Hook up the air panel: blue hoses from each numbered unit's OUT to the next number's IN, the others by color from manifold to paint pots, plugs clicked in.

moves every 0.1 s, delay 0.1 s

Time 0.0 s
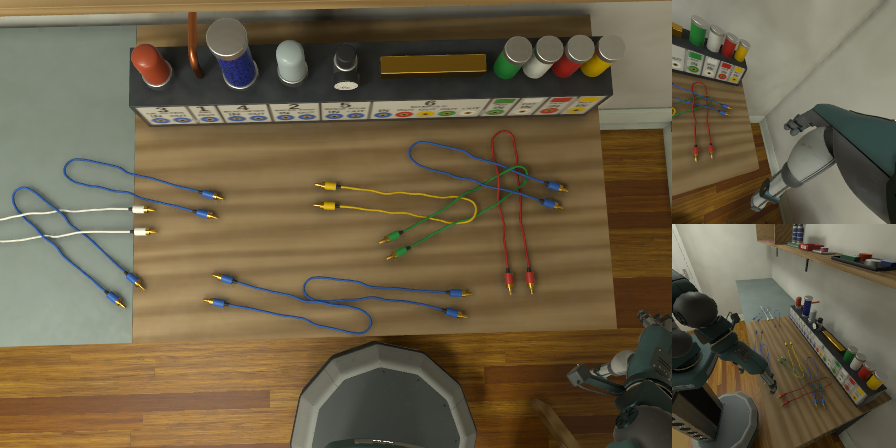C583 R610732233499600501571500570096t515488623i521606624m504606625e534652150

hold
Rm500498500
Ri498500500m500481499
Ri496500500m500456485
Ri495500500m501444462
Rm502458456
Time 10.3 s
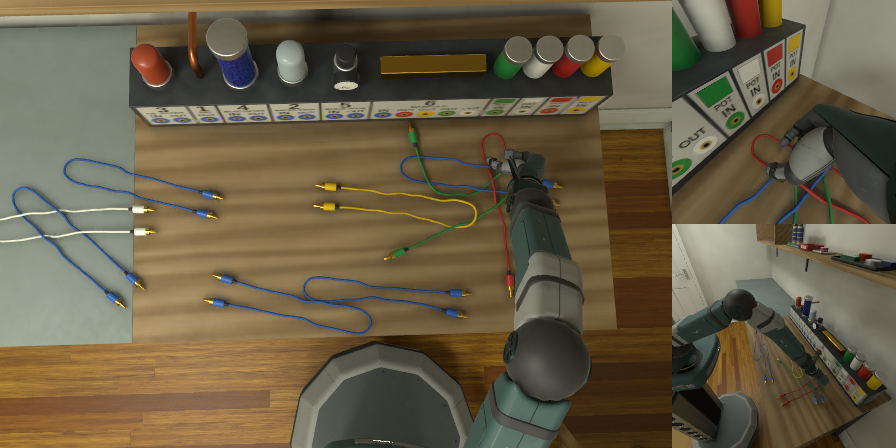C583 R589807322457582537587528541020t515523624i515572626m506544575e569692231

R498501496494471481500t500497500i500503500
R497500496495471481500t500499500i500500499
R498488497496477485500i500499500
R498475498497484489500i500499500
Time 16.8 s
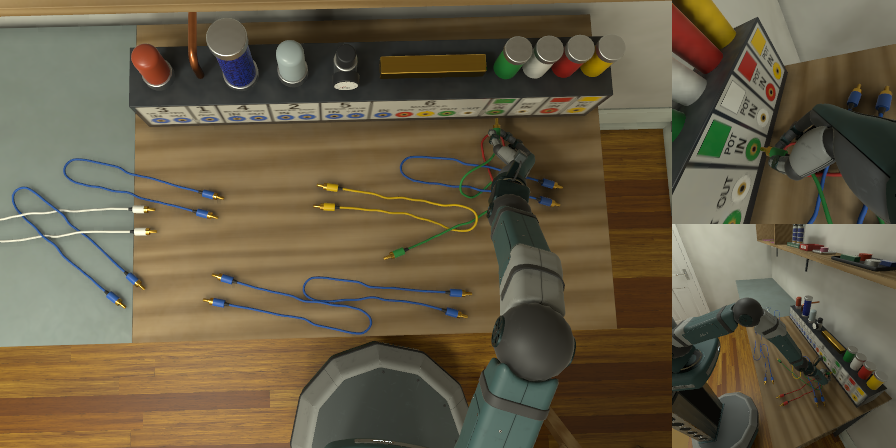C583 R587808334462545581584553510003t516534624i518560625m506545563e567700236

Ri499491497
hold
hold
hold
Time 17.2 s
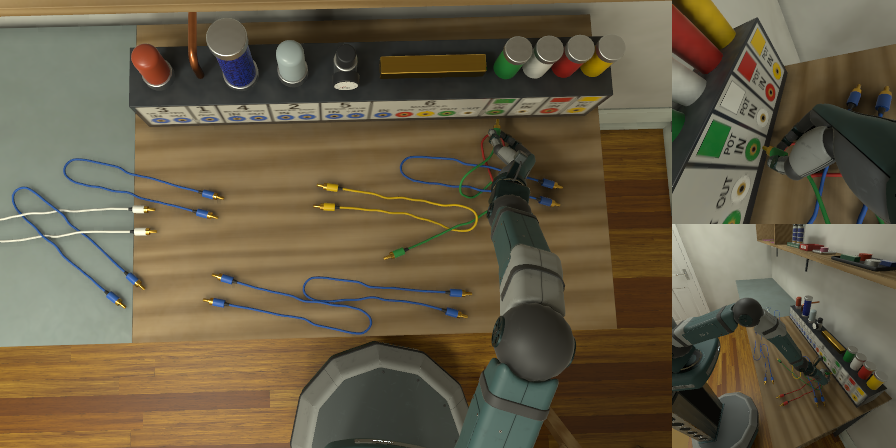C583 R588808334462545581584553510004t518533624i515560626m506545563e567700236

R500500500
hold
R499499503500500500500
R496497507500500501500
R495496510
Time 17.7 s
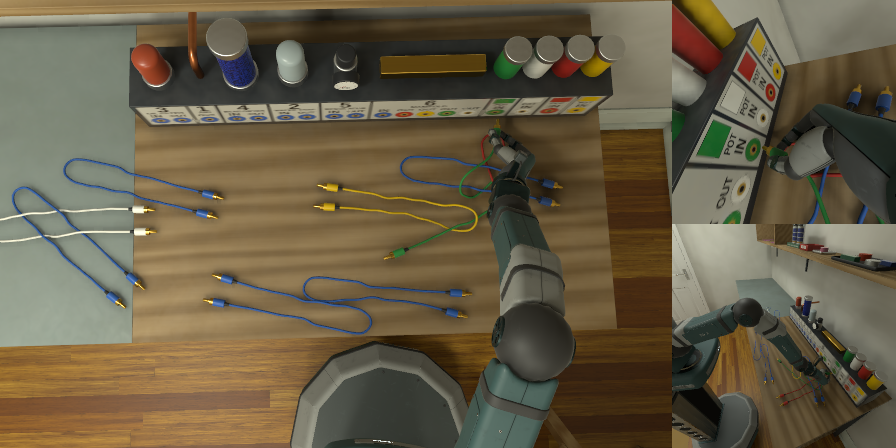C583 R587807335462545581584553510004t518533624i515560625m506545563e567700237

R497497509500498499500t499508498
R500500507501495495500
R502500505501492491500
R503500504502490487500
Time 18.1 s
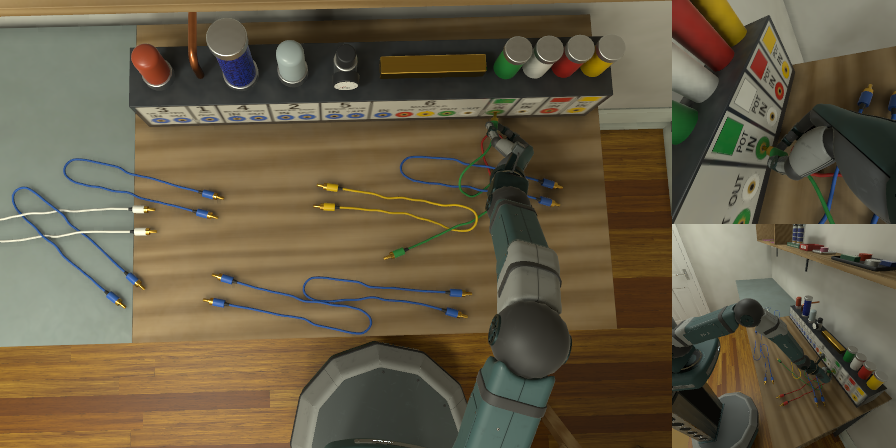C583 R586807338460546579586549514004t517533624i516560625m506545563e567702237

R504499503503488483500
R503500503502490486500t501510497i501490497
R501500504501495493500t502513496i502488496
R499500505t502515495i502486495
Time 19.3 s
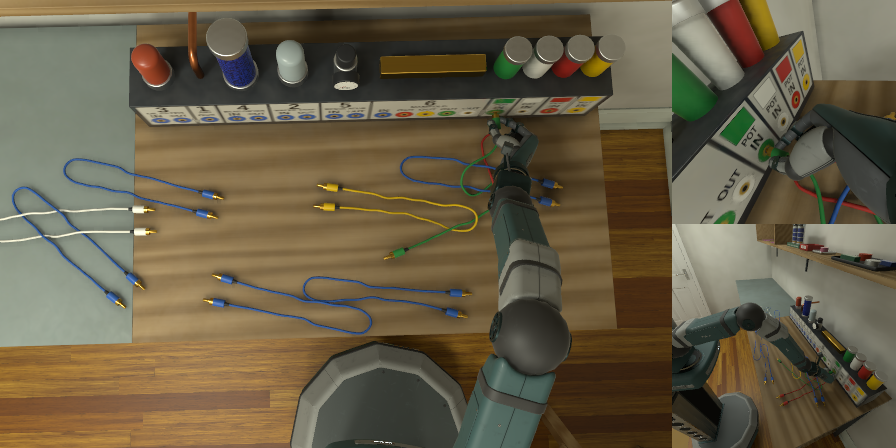C583 R588807340459553574591532528003t516534624i518559625m506545563e567705238

R500500501t499500500i499500500
R500500497500503503500t500498500i500502500
R500500492498506508500t500497500i501503500
R499500487496509512500
R499499485494510514500t500501500i500499500
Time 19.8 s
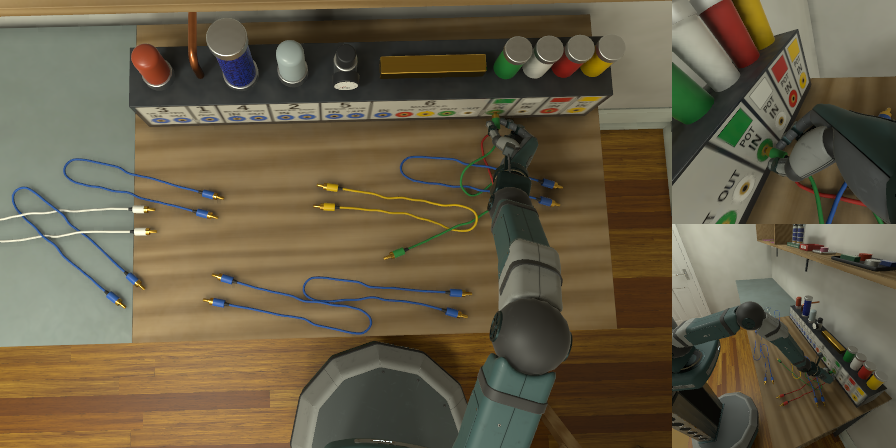C583 R588807338459551576590538522008t516530624i518562625m506545563e567702237

R499500488494510513500i500499500
R500500492494509511500i499500500m500499505
R500500495496506507500i498501500m500499506
Rt500499500m500500507
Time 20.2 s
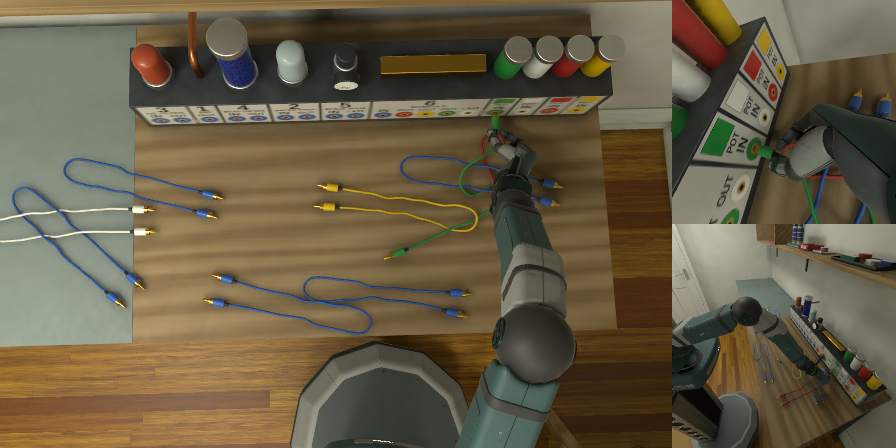C583 R588807334461550577583555507006t516532624i518562625m506544565e567698236

Rm500500503
Rm500500502
Rt500504500i500495500m500500505
R499501500
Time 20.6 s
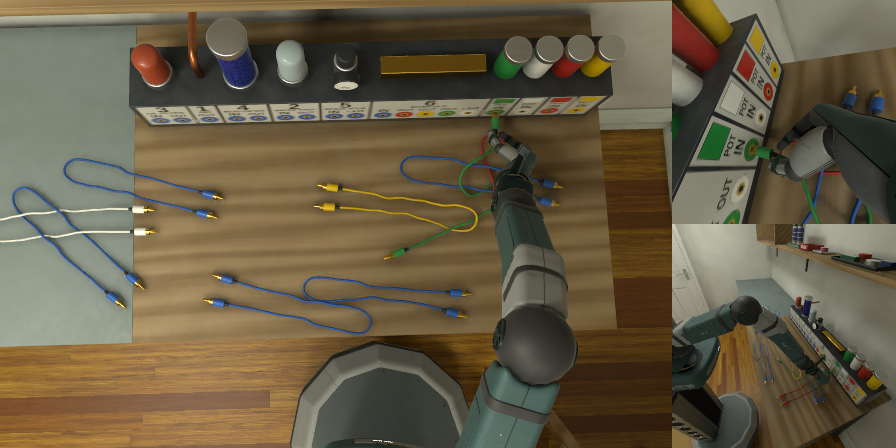C583 R588807334461550577583556506006t516531624i516562626m507544571e567698235

Ri500495500
R499501501t499504500i500494500
Ri500495500
R500500502t500504500i501494499
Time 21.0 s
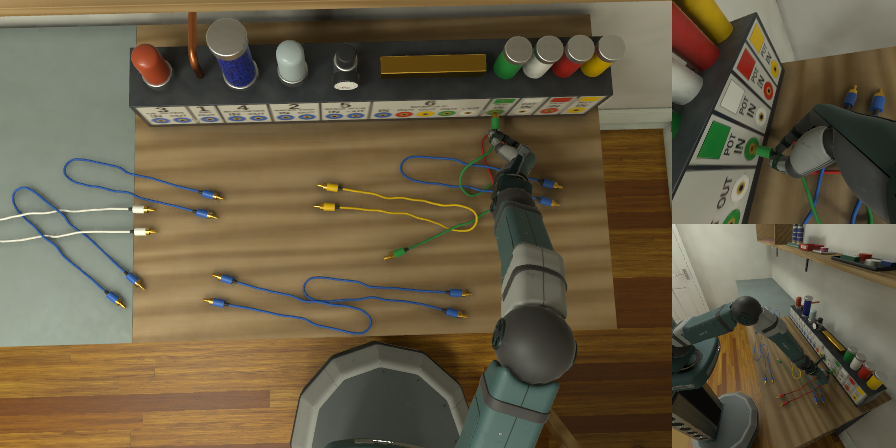C583 R587807334461550577583556506000t515536624i516555626m507544574e567699236

R501499503t500502500
R501498507500501501500t501508498i502490497m500500498
R500497511t502513496i503485495m500500497
R499496514t503516495i503484494m500500497
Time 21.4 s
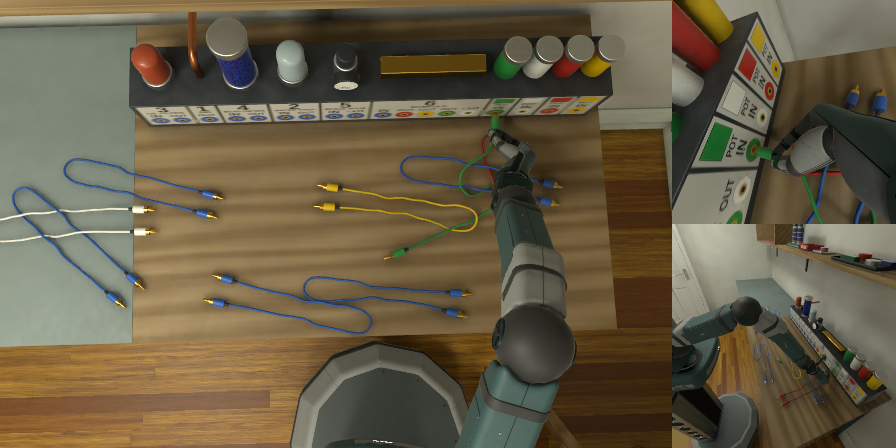C583 R588807335461550577582557505000t513536625i517553626m507544573e567700236

R499496516i502484494m500500497
R498496519501499500500m500500497
R498497518i502483494m500500497
R496495516t504516495m500500497
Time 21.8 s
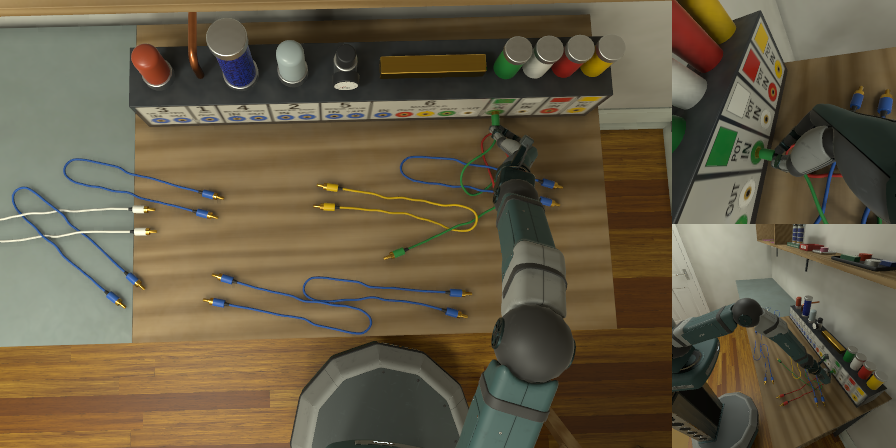C583 R588806337461551576582557504000t512537624i516553626m507544569e567701236

hold
R496495518i500483493m500500497
hold
R496495517m500500498
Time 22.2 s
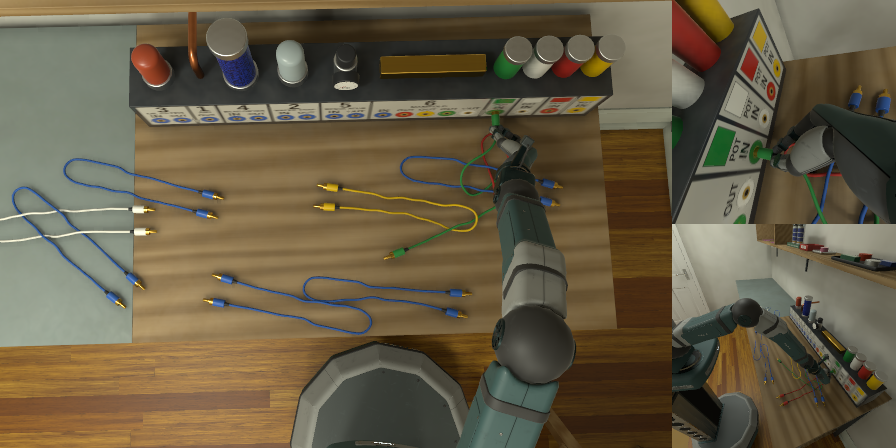C583 R588807336461551576582558503000t513537625i519553626m507544566e567701236

R497498507503500499500t503510496i500489495m500500501
R498501498t502499499i498502499m500499505
R500501493502501499500t502491500i498512499m500499508
R501498488t501497500i498506499m500500507
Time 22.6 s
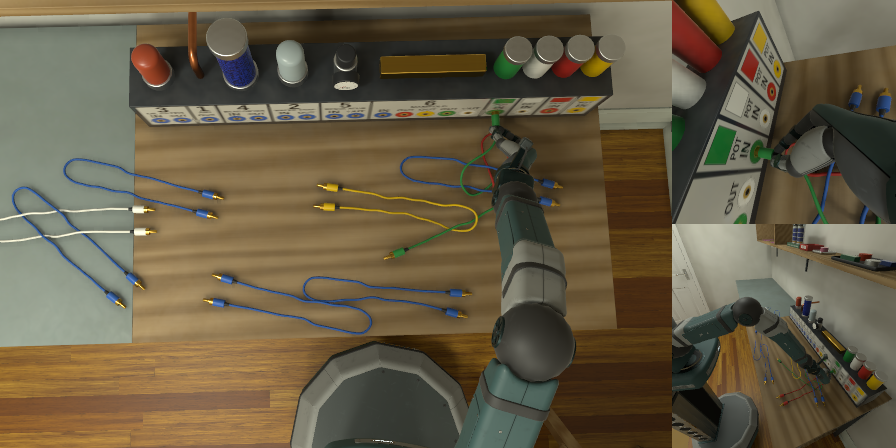C583 R588807335461550578582557504000t515535624i517557626m507543570e567699236

R506489484499499497500t501491500i498512499m500500502
R509481480498495493500t500494500i499506500m500500502
R498477473495486487500t500495500
R484477467493477481500
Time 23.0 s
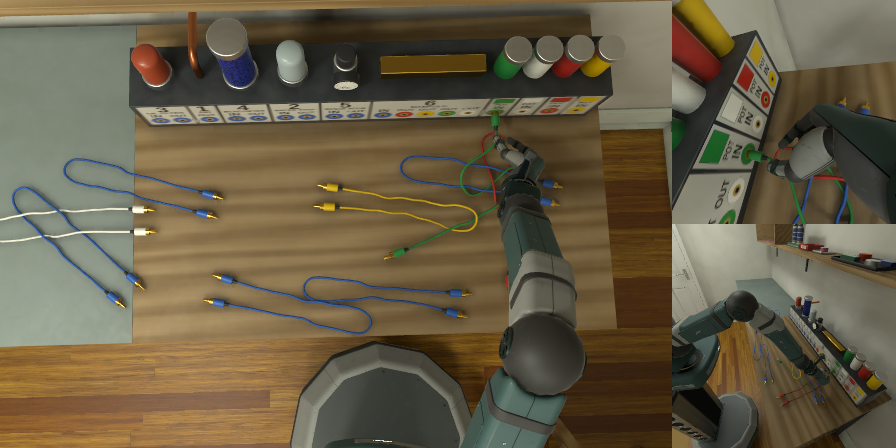C583 R589801327460556573587549510012t515527624i515567625m507543574e567690231

R472480467493472478500
R466483469493470477500
R462487470493469478500
R461489470493469478500
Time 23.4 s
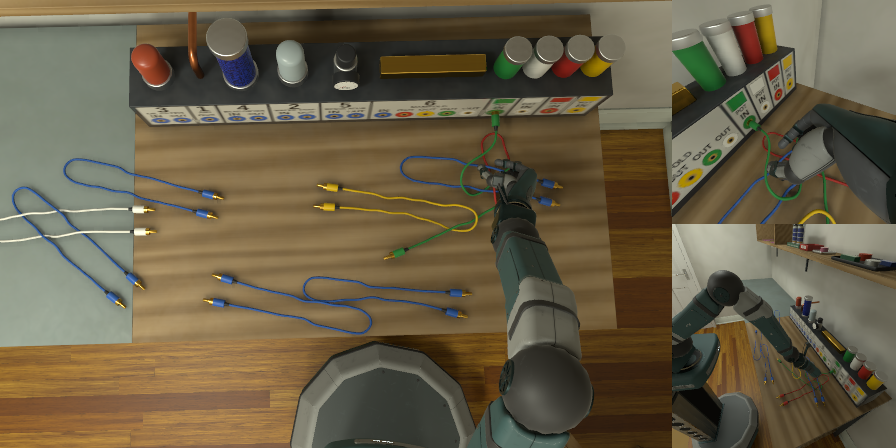C583 R577794312456576548587523543013t515527624i515567625m507543574e562678222

R462492471493469478500
R462495471494469479500
R462499471495469479500
R461502471496468479500
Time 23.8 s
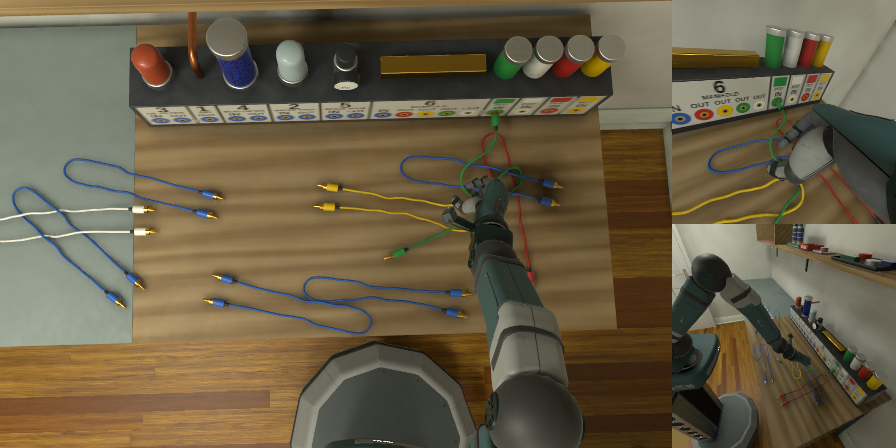C583 R563793298467591524564503577013t515527624i515567625m507543574e556670216

R461505471496468479500
R462508471496468479500
R462510470497467480500
R462511470498468480500
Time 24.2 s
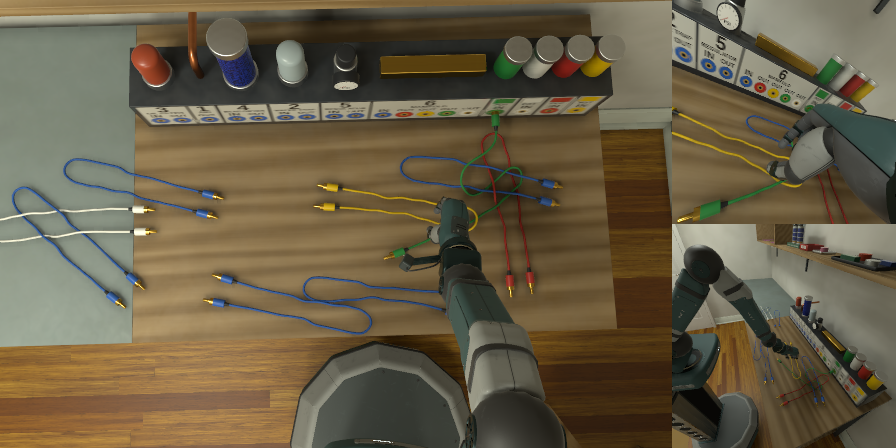C583 R549796285489599509522494597013t515527624i515567625m507543574e549667213

R464515472499469481500
R469519475499471483500
R478523483499479488500
R488523492500488493500
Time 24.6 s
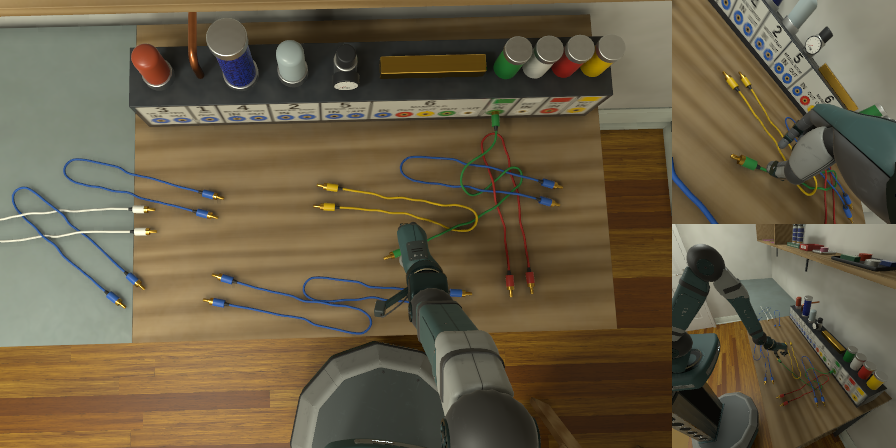C583 R538803275510599508481494598013t515527624i515567625m507543574e543669215

R495516498500495497500
hold
hold
hold
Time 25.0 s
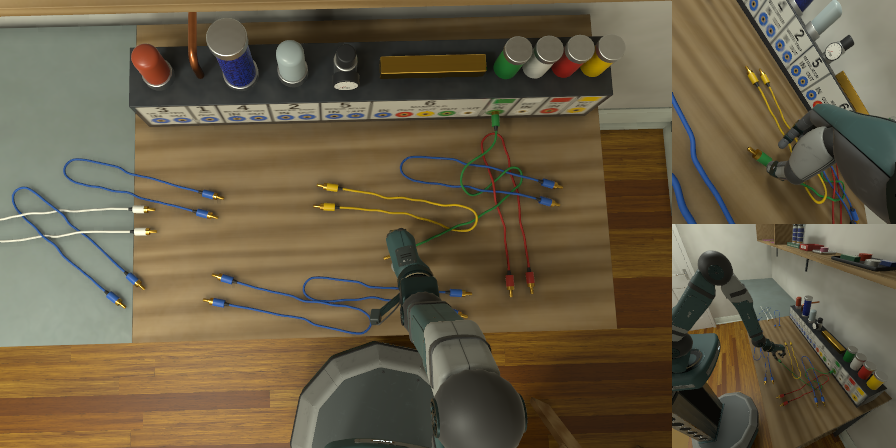C583 R537807275513599508477495597013t515527624i515567625m507543574e542672218

R500509499500502501500
R500517499499503502500
R500520499
R500517500t500504500i500496500
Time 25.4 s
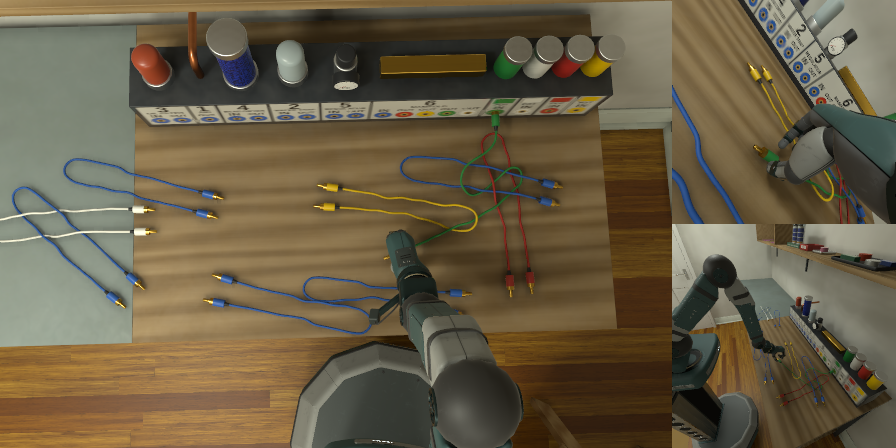C583 R537813274511599507479495598013t515527624i515567625m507543574e542676222

R500510500t500505499i500496499m500500499
R500504500t500503500i500497500m500501500
Rt501505499i501495499m500500499
Rt502511497i502490497m500500497
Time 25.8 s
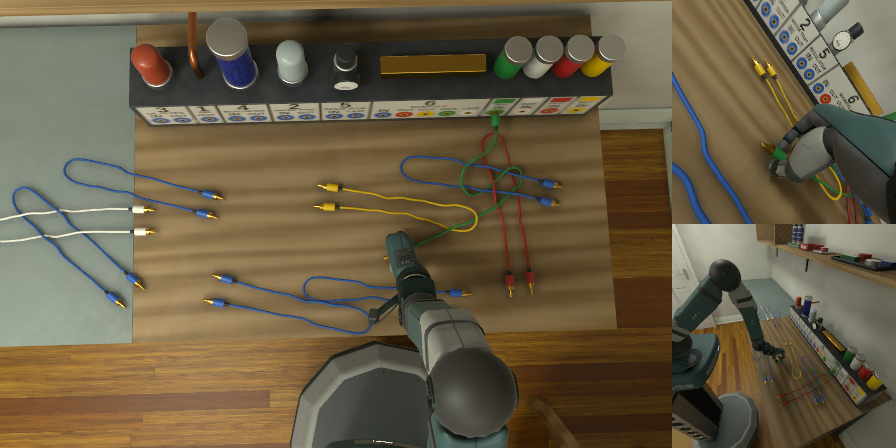C583 R537815274511599507479496598008t515530624i516563625m507543574e542677224

Rt502518495i502484495
R500502501501501501500m500500497
R501501501500508506500m500500497
R502502501499516512500t502513496i502489496m500500497
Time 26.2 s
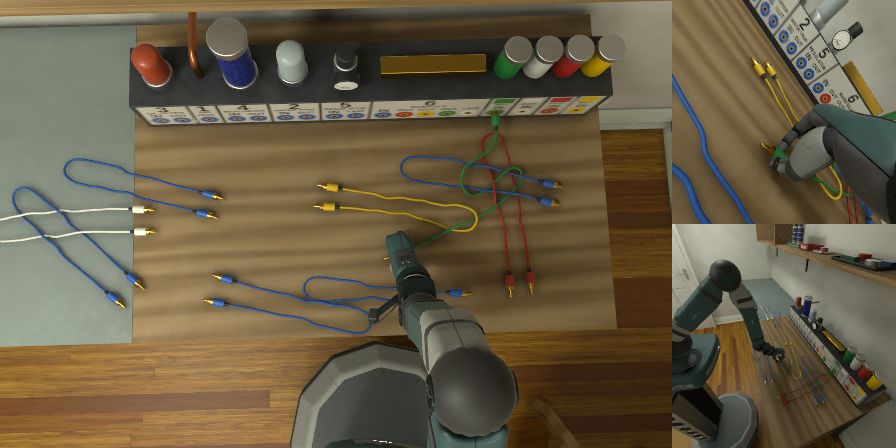C583 R537815274508599506484495599002t514534623i516559624m507543570e542678224

R503502501499523518500t502508498i501492498m500500497
R504502500500527520500t503505499i501495499m500500497
R504502499502528522500t503503499i501498499m500500497
R504503498504527522500t502501500i500499499m500500497
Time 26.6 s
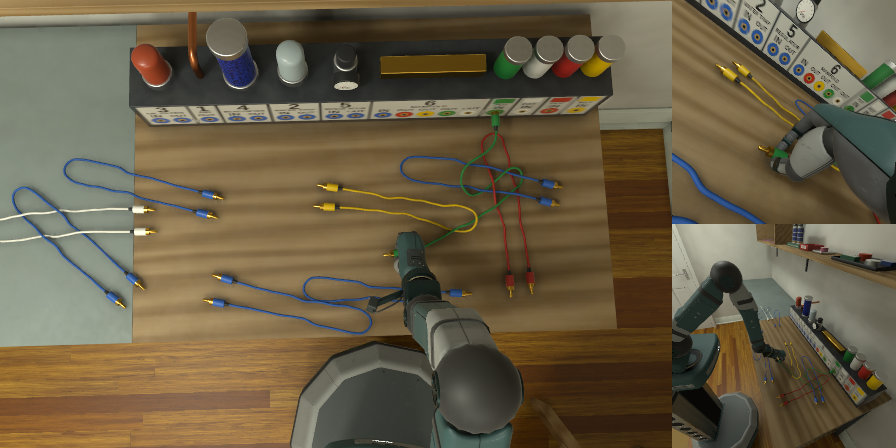C583 R537815275483598508520495598003t514534623i516560625m507544566e544679225

R504503496506526522500t502500500i499499499m500501499
R504504496509526523500t502499501i499499500m500501501
R503505496512524524500t503501500i501494498
R503506496513522524500t502503500i501492498m499500500
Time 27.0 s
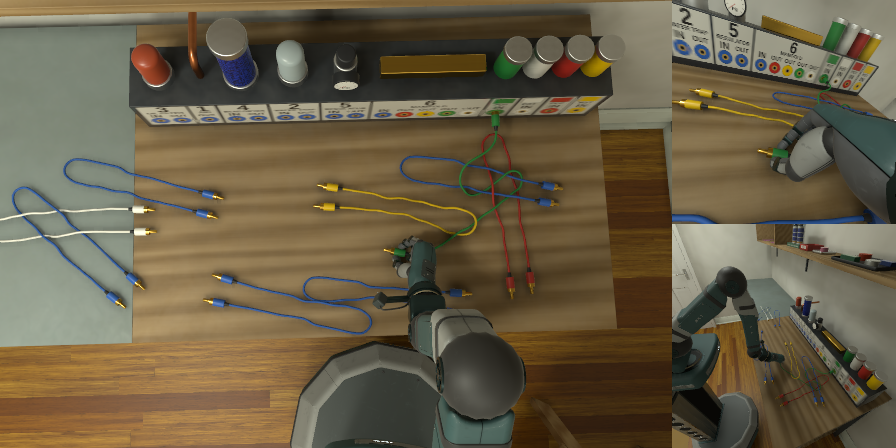C583 R537815274459586530554497584004t515534623i515562625m507544566e546684230

R503506496514518522500t501502500i501493498m500500498
R502505496513514518500t500504499i501492498
R501504497509508511500t501510497i502486496
R501503499t501513496i503484494
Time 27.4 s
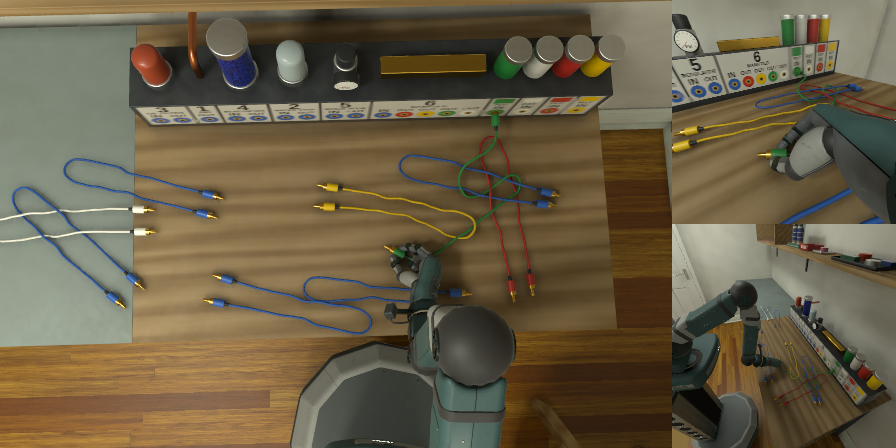C583 R537815274448568552570499571003t516534623i516561625m507544564e546695237

Rt501514496i503483494m500501499
hold
hold
R501491501499501501500t501517494i503481493
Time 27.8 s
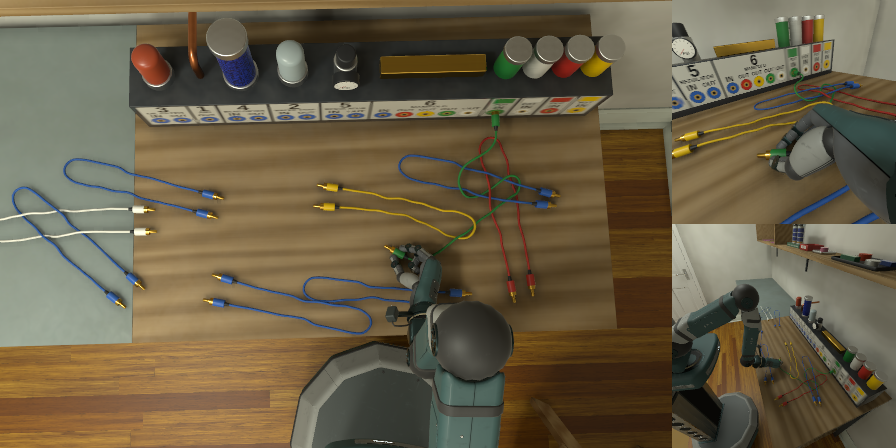C583 R538815273448567553571499571003t516535624i517560625m507545563e546696237

R502478504498503504500i503480492
R509467515496508509500t501515495i501483494
R516464528493513514500t501509497i499490496m500500499
R522468540490518518500t501508498i499491497
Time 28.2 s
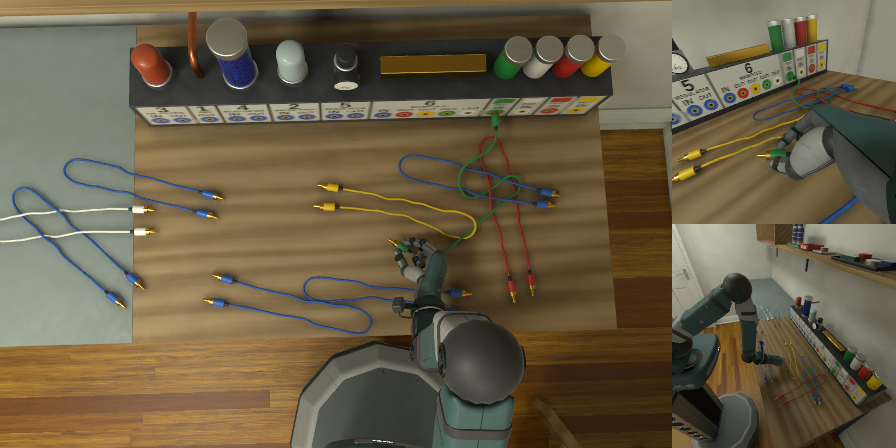C583 R541804280446563555577512563003t515534624i516559625m507545563e548682228

R525474546489521521500t502511497i502489496
R527481549489522521500t502514496i502487496
R528488551489523520500t502516494i503485494
R529498551489523519500t501518493i503483493
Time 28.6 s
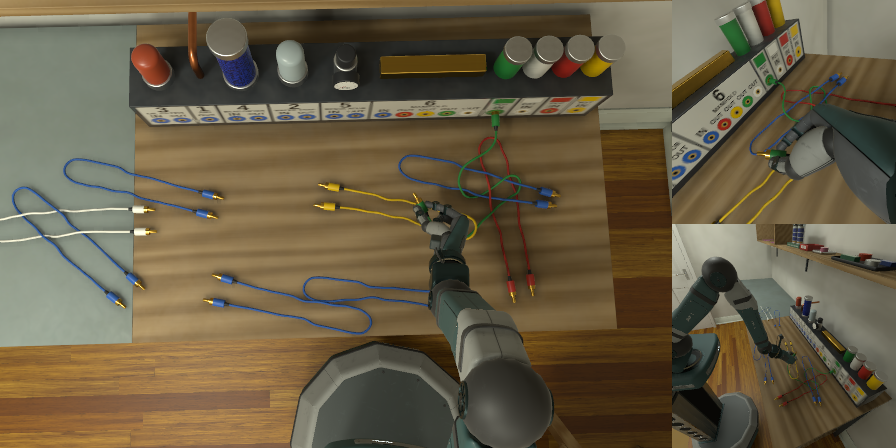C583 R550795300446556563583544533003t516533624i516559625m507545562e551675221

R529505552489524519500t501520492i503481492
R526511549490522517500
R523514546491519514500
R516518539494513509500
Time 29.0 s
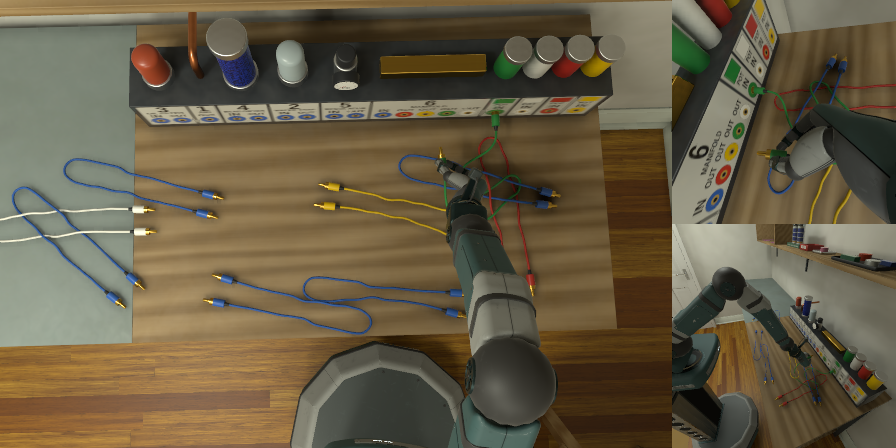C583 R561799321453553571575566500003t515534624i516558624m507545562e555684229

R509519532497507505500
R504518525
R502514518
R501508510500500500500t501517494i503484494
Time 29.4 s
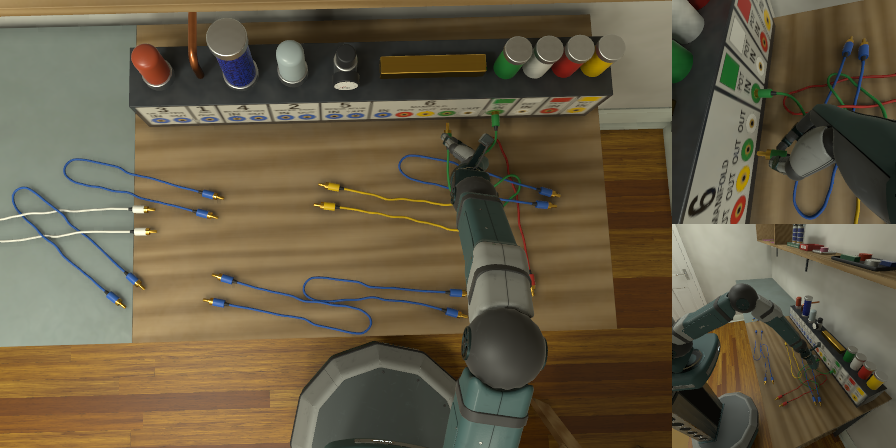C583 R563806333455553572571570493003t515534624i516558624m507545562e556694236

Rt500510497i502491497
Rt500508498i501493498
hold
hold
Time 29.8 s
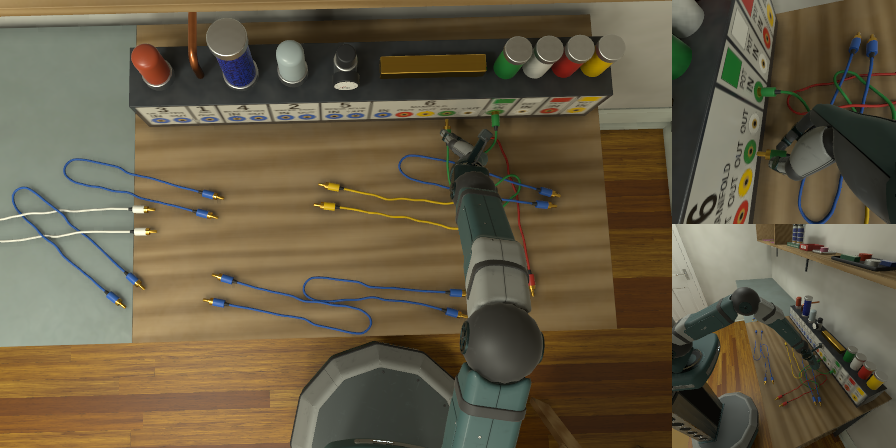C583 R563807333455553572571570493004t515533624i516559625m507545562e556695236

hold
R500501504
R501502508
R500501509498500500500
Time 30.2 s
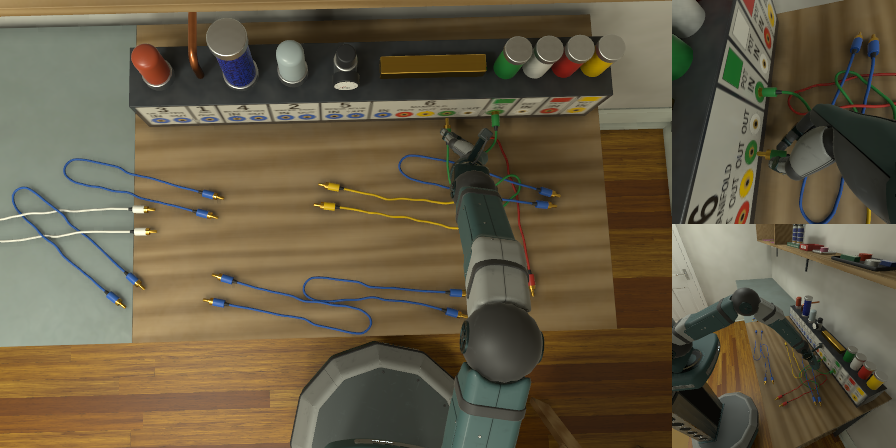C583 R563807335455553572571570493004t515533624i516559625m507545562e556697237

R500499508497500501500
R500498506495501501500
R500497505493501501500
R499496503492500501500
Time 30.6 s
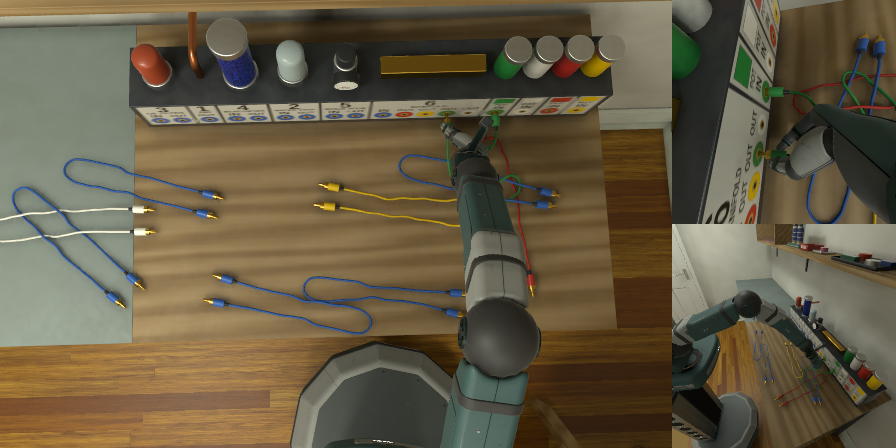C583 R563807338455557568570570488004t515533624i516559625m507545562e556699238

R499496503491500501500t500509497i501491497
R499497503494501501500t501511496i502489496
R498498505t501514496i502486495
R498498505500500500500t502515495i503484494
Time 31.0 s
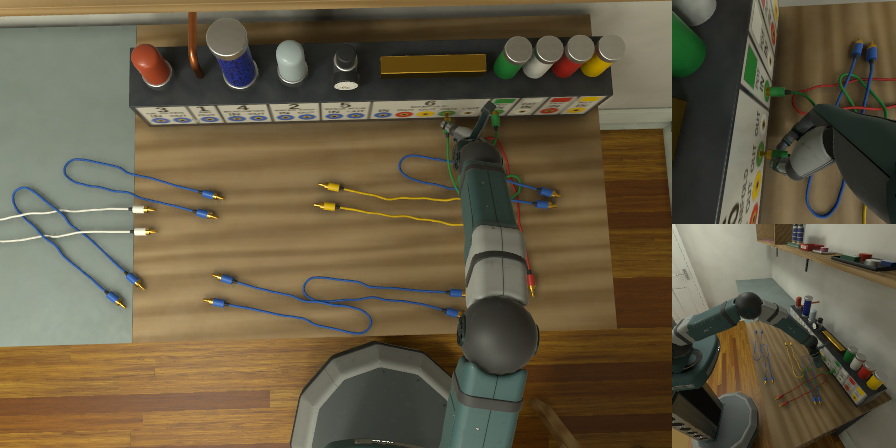C583 R563806338454562563569570481003t514534624i516559625m507545562e555700239

R498498506t502517494i503482493
R499499507t503519493i504480492
R499500507
hold
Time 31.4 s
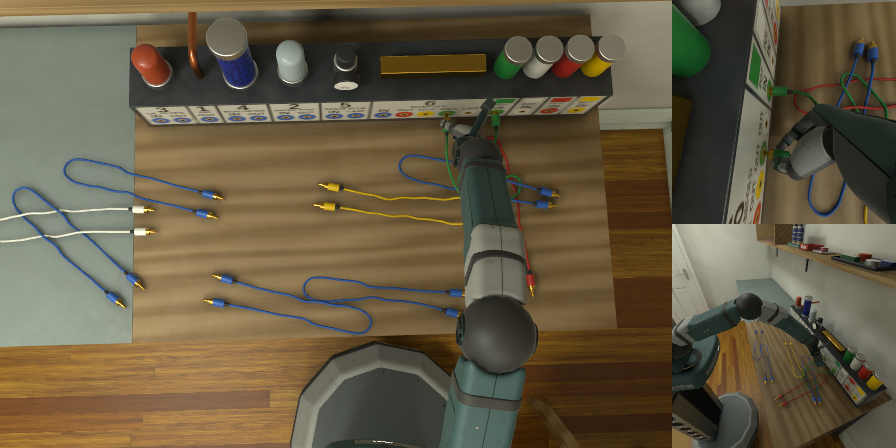C583 R563806339454563563569570481001t511536623i519559625m507545562e555701239

Rt506516494
R498500503
hold
Rt507516494i500480491
